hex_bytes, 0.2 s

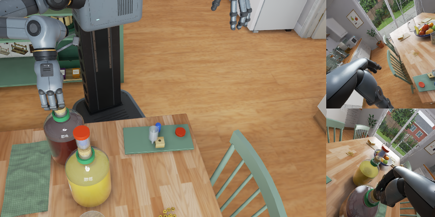R -257 673 618, 0 100 -2, 22 -2 -98, 0, tips 17 42 121, 24 54 123, 6 55 123, -14 59 121. L 243 465 851, 0 100 0, -49 0 87, 96, tips 17 13 122, 29 -106 123, 6 -107 125, -18 -107 121. Camera 939, 7 73 68, 100 -9 0

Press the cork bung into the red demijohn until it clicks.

7FD7FE807800800800FFF7FB7F480A8008008008008008008008008007FF800800800800800000800800800800800800800800800800800800
